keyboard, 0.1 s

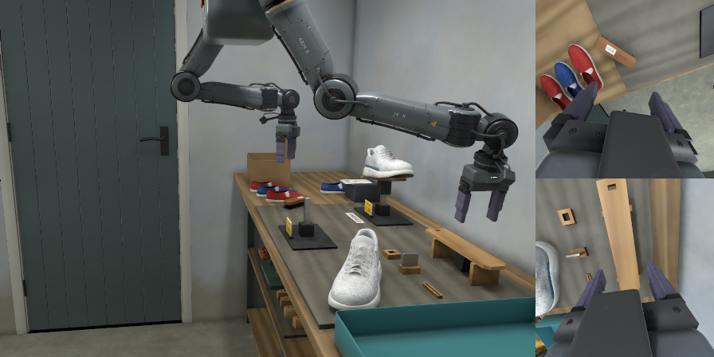R 503 299 1038, -3 98 17, 98 0 18, 74. L 71 264 1628, 0 100 0, -40 0 -92, 94. Base. Camera 463, 0 21 98, 100 -2 0

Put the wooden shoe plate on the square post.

R> f8 w1
